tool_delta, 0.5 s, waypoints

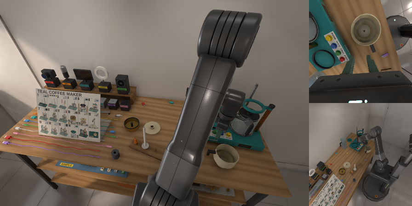R 328 605 478, -1 100 0, -53 0 -85, 35. Base. Camera 780, 0 64 77, 100 0 0

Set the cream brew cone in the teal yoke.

R493557549500500461500 B500500500
